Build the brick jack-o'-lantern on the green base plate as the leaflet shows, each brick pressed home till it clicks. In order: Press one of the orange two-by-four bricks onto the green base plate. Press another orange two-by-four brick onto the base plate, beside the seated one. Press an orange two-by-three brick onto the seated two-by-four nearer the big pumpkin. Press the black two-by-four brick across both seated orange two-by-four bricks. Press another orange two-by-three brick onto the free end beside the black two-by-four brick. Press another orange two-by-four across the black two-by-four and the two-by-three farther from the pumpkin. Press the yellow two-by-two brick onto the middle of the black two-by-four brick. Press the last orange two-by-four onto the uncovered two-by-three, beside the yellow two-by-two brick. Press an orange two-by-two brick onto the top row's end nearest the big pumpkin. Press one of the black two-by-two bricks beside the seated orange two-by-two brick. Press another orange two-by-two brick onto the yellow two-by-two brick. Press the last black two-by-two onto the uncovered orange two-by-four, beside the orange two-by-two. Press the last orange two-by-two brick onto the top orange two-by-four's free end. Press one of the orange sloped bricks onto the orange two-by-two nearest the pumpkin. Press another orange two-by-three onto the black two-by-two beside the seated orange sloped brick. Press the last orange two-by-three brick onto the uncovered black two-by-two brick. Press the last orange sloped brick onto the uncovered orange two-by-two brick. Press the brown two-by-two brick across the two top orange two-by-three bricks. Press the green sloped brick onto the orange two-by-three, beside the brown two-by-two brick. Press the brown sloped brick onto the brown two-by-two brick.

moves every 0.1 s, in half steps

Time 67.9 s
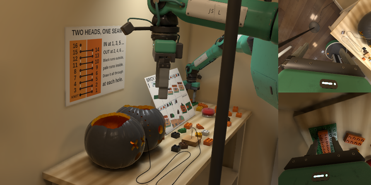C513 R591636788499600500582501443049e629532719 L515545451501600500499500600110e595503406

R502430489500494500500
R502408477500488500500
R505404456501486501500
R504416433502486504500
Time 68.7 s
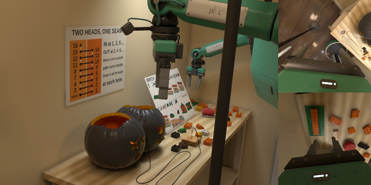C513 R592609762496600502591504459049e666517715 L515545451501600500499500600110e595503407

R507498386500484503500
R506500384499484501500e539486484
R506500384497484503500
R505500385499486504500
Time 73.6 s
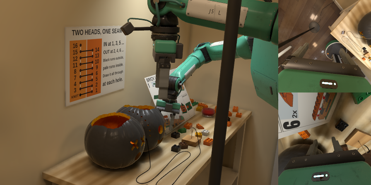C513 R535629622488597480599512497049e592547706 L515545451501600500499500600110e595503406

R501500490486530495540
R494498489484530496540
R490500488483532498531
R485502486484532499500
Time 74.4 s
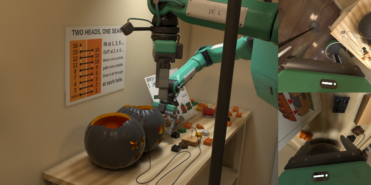C513 R527631617477591465586503449108e595551706 L515545451501600500499500600110e595503406

R468504487486530503500
R473504488487526505500e491510492
R486500495e493502496
R497498500
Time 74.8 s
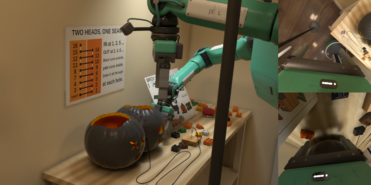C513 R522632615469588463578500437108e594553705 L515545451501600500499500600110e595503406

R501498501500500500500
hold
hold
R500510497
R500520494
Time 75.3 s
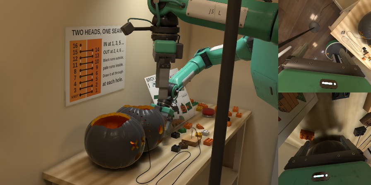C513 R522633615470588463578500437108e593554704 L515545451501600500499500600110e595503406

R501520496
R501514499
R503508500
R503504500
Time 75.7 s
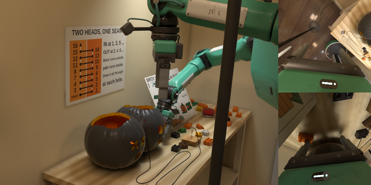C513 R522636614469588463578500437108e593555703 L515545451501600500499500600110e595503406

R508502500
R517502499500500500483
R527502500
R534502504499500499476
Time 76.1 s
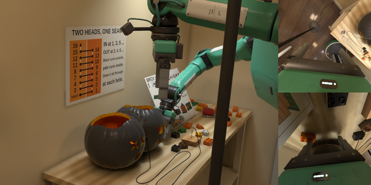C513 R526636614469588463578501437081e594555704 L515545450501600500499500600110e595503406

R538502505
R541502505499500499483
R541502505
R541502505500500497483
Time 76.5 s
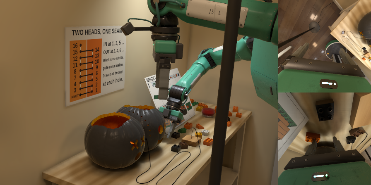C513 R534636616469587462578501437047e600554707 L515545451501600500499500600110e595503406

R537502504
R530502506
R524502503
R517502499
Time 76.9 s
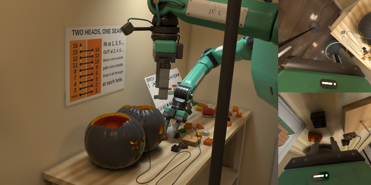C513 R540636616469587463578500437040e603553709 L515545451501600500499500600110e595503406

R508500500
R504494501
R501486501
R499478501500498500500
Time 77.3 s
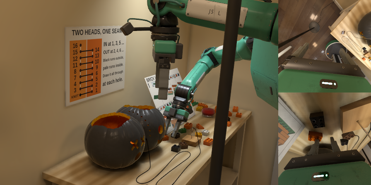C513 R540634616470588463578500437040e604553709 L515545451501600500499500600110e595503406

R503482506506486497500
R509490508511474494500e480480498
R507494510514468491500
R506494511514466491500
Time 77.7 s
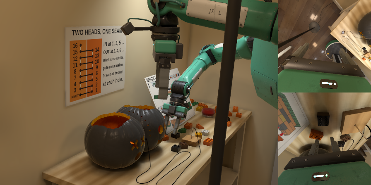C513 R541632618482592465589500454040e601549709 L515545451501600500499500600110e595503406

R506496511515466492500
R505496513517466494510
R502496513515466495500
R500496511515466495500
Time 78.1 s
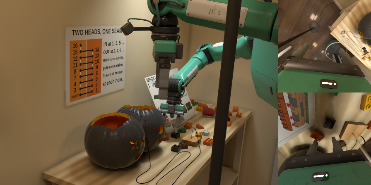C513 R542632621494596473598500478050e596548708 L515545451501600500499500600110e595503406

R498496511517468496500
R495498512517468499500
R493498510517466499500
R492500509517466499500
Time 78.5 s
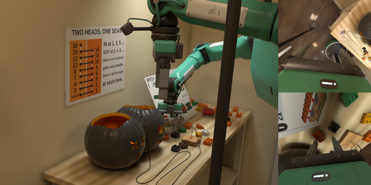C513 R540631623501599485600500504050e591548705 L515545451501600500499500600110e595503406

R488500510517468502500
R488500510517468502500
R486498512516466504500
R486498509514468505500
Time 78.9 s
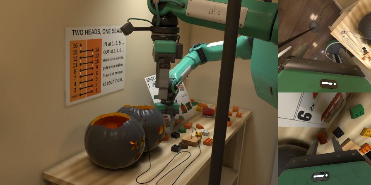C513 R537632625501600497596500529050e585548701 L515545451501600500499500600110e595503406

R492500506509482502500
hold
R500498500501500501500
hold
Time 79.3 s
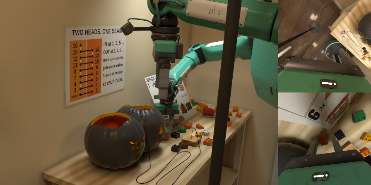C513 R536632626500600500594500534050e584548700 L515545451501600500499500600110e595503406

R503498500500500500500
R503500500499498499500
R500502497488492495500
R497506494480486492500
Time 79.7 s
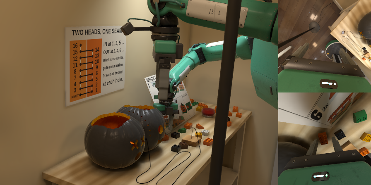C513 R536632625503600495592500538050e584548701 L515545450501600500499500600110e595503406

R497512497486490495500e500498500
R500516500496496499500
R503522500
R503528500
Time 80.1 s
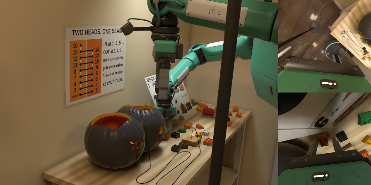C513 R536637625504599491591500541050e584548701 L515545450501600500499500600110e595503406

R503522500
R501514501
R501506501
hold
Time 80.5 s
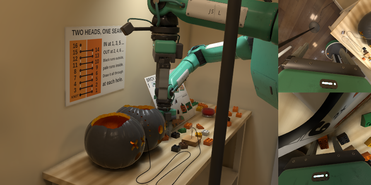C513 R536640625504599491591500541050e584550700 L515545451501600500499500600110e595503406

hold
R501498501500500500460
R501498501500500500460
R501498501500500500460
R501498501500500500469
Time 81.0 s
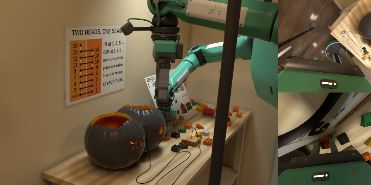C513 R536640625504599491591500541031e584550700 L515545451501600500499500600110e595503406

hold
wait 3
R501492499
R501480499
R501464501
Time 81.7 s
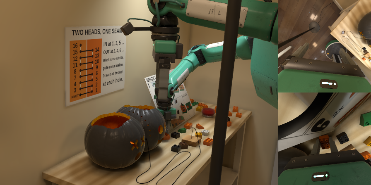C513 R535638625504599491591500541030e584549700 L515545451501600500499500600110e595503406

R505448507500502500500
R512426516500510500500
R523410532500518500500
R538420554499522499500
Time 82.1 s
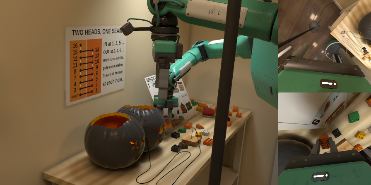C513 R538623629503600491594500534030e590542705 L515545451501600500499500600110e595503406

R547440573499522499500
R555464585500522500500
R560484591500522500500
R562498592499522499500
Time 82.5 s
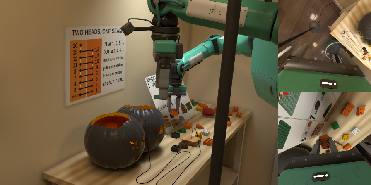C513 R549614646501599489598500518030e612534715 L515545451501600500499500600110e595503406

R561504594500522500500
R559504592501522499500
R560504591501522499500
R561506594500522500500
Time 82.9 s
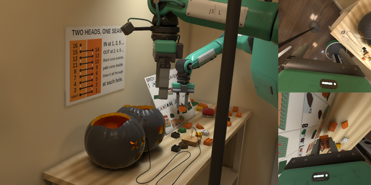C513 R562615667500599489600500501030e635526719 L515545451501600500499500600110e595503406

R562506592500522500500e592468498
R562504592501522499500e586474492
R559504592501522499500
R559504592500522500500
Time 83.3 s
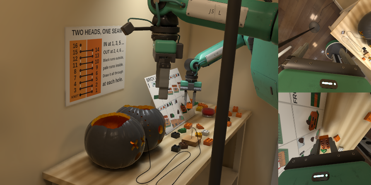C513 R575616687499599489599499484030e655519718 L515545451501600500499500600110e595503406

R562506592500522500500
R562506592500522500500e559476483
R562504592500522500500e554484482
R560504591501522501500e546486482
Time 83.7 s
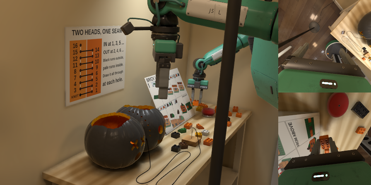C513 R588618708497599489595500467030e668513714 L515545451501600500499500600110e595503406

R560504591501522499500e542490484
R555504594501522499500
R548508598500522500500
R535510603500522500500
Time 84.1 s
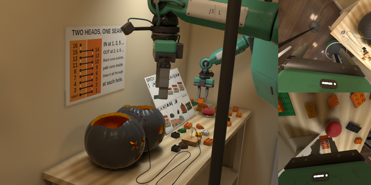C513 R600620729495599489588499452030e675512711 L515545451501600500499500600110e595503407

R519512604500522500500e488520508
R493514602503514500500e461532519
R470516598e436532525
R449518589e416538529
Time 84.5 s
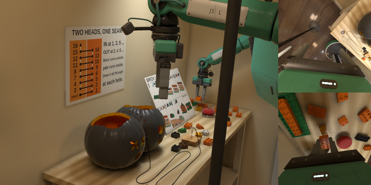C513 R599623752494599490582499443030e667517714 L515545451501600500499500600110e595503407

R434520581
R432518571
R439518561
R451514545
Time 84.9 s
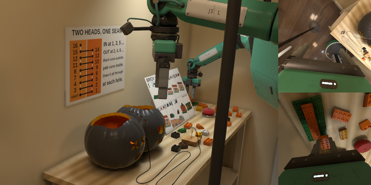C513 R585628768494599490582499443030e646525719 L515545451501600500499500600110e595503407

R464512530
R484506515
hold
hold
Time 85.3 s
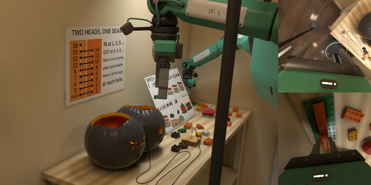C513 R580630773494599491582500443030e638527719 L515545451501600500499500600110e595503406

hold
hold
hold
hold
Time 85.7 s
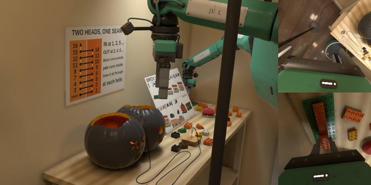C513 R580630773494599491582500443030e638527719 L515545451501600500499500600110e595503406

hold
R501496499
hold
R500496497499502501500
R501498496
R503498497500500500500
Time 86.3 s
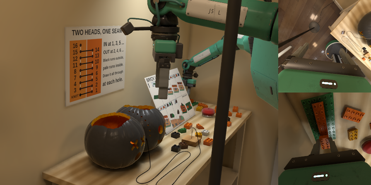C513 R580630772493599490582500442030e638527719 L515545451501600500499500600110e595503406

hold
hold
R501504496501500499500
R501512496
R501510496
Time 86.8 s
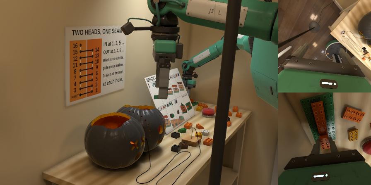C513 R580631772494599491582499442030e637527719 L515545451501600500499500600110e595503406

R500506497
R500504497
R501504499
R501508499
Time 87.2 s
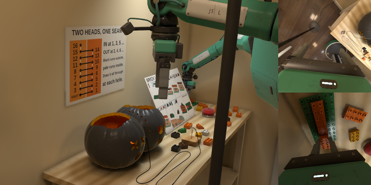C513 R580633772494599491582499442030e636528719 L515545451501600500499500600110e595503406

R503514500
R503520500
R503522500
hold
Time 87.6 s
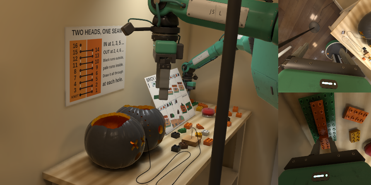C513 R580634772494599491582500442030e634528719 L515545450501600500499500600110e595503406

hold
R501516499
R501510499
hold
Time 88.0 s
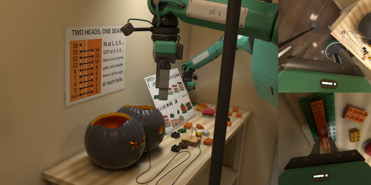C513 R580634772494599491582500442030e635528719 L515545450501600500499500600110e595503407

hold
hold
R501500501500500500500
hold
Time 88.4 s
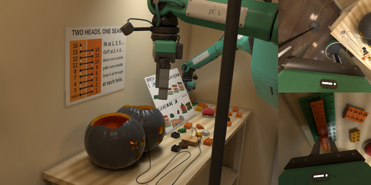C513 R580634772494599491582500442030e635528719 L515545451501600500499500600110e595503407

hold
hold
R501498499
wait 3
R501498499500500500519
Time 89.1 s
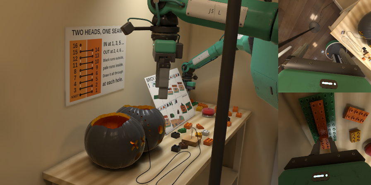C513 R580634772494599491582500442030e635528719 L515545451501600500499500600110e595503406

hold
hold
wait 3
R504498498
R506486497
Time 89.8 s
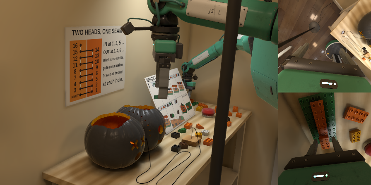C513 R580634772494599491582500442049e635528719 L515545451501600500499500600110e595503406

R507466495
R526458483501492499500
R558464466501480499500
R580474457503470500500
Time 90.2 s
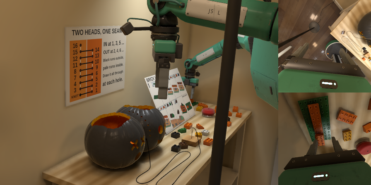C513 R586627769495600491586499448049e647524719 L515545451501600500499500600110e595503406

R590482452503466500500
R588490448501466499500e587472479
R587494444501466499500e585476475
R581494439501466499500
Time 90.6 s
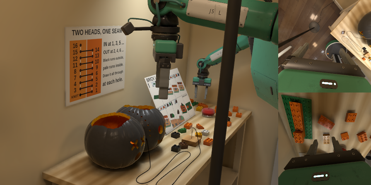C513 R605625757498600493596500472049e667517714 L515545451501600500499500600110e595503407

R575494430501466499500
R566496422503466500500
R559496415503468500500e560468468
R549494412501468499500e550470470
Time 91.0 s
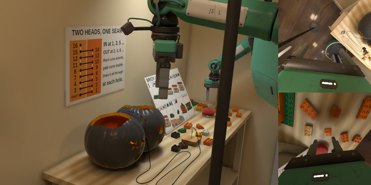C513 R620624741500600495600500498049e682510707 L515545451501600500499500600110e595503407

R539494408501466499500e538472473
R531500404503466500500e530470476
R527504405501466501500e520474481
R525514414501466501500e511482488
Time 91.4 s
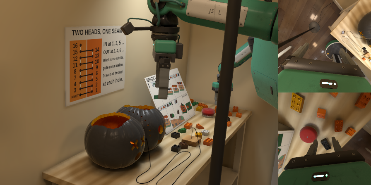C513 R627624720501600498597500524049e689503702 L515545451501600500499500600110e595503407

R520526426501466501500e499494499
R515534446501466501500e490504507
R509536470501468501500e482512513
R505528488501476501500e484510512
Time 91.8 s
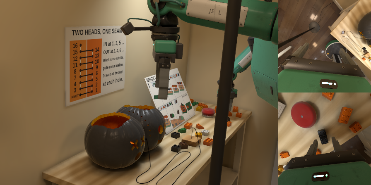C513 R630631708500600500588500548049e688503703 L515545451501600500499500600110e595503407

R503512497e492506506
R501500499500498500500
hold
hold
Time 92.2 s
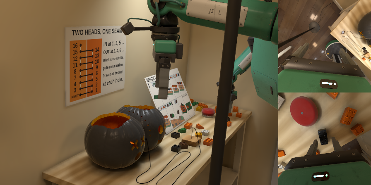C513 R630632708500600500585500552049e687504704 L515545451501600500499500600110e595503407

hold
R501500501
hold
R501500501
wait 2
R501502499
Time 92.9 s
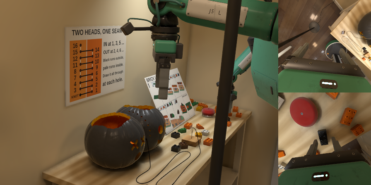C513 R630633708500600500586500552049e687504704 L515545451501600500499500600110e595503407

R498510496
R494518495
R496526496
R499530499
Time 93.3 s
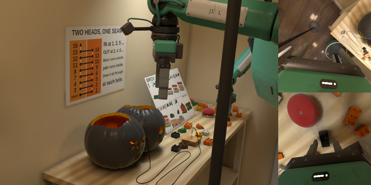C513 R629638707500600500586500552049e684506706 L515545451501600500499500600110e595503407

R501522499
R501514499
hold
hold
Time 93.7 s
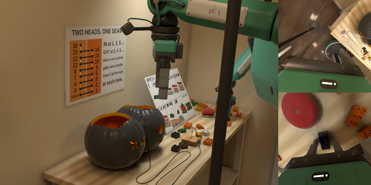C513 R629640707500600500586500552049e681509708 L515545451501600500499500600110e595503407

R503498500500500500460
R503498500500500500460e508504497
R500498500500500500460e504506498
R501500499500500500490
